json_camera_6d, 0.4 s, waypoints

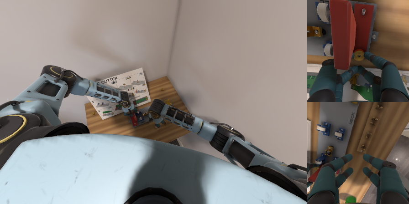R 17 127 689, 0 44 90, 68 66 -33, 22, tips 19 -19 131, 19 19 131, -19 19 131, -19 -19 131. L -181 77 819, 0 45 89, -88 42 -21, 19, tips 20 20 130, 19 -15 131, -19 -5 130, -19 5 130. Base. Camera 804, 0 -45 -89
{"right": {"position": [0.017, 0.127, 0.689], "rotation": [0.735, -0.608, 0.301, 0.678, 0.659, -0.325], "gripper": 0.022, "thumb": [0.019, -0.019, 0.131], "index": [0.019, 0.019, 0.131], "middle": [-0.019, 0.019, 0.131], "ring": [-0.019, -0.019, 0.131]}, "left": {"position": [-0.181, 0.077, 0.819], "rotation": [0.470, 0.788, -0.398, -0.883, 0.421, -0.208], "gripper": 0.019, "thumb": [0.020, 0.020, 0.130], "index": [0.019, -0.015, 0.131], "middle": [-0.019, -0.005, 0.130], "ring": [-0.019, 0.005, 0.130]}, "base": [0.000, 0.000, 0.000]}

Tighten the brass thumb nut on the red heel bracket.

{"right": {"position": [0.017, 0.126, 0.689], "rotation": [0.735, -0.607, 0.302, 0.678, 0.659, -0.326], "gripper": 0.022, "thumb": [0.019, -0.019, 0.131], "index": [0.019, 0.019, 0.131], "middle": [-0.019, 0.019, 0.131], "ring": [-0.019, -0.019, 0.131]}, "left": {"position": [-0.182, 0.076, 0.820], "rotation": [0.472, 0.787, -0.396, -0.881, 0.423, -0.211], "gripper": 0.021, "thumb": [0.019, 0.022, 0.130], "index": [0.019, -0.017, 0.131], "middle": [-0.019, -0.007, 0.130], "ring": [-0.019, 0.007, 0.130]}, "base": [0.000, 0.000, 0.000]}
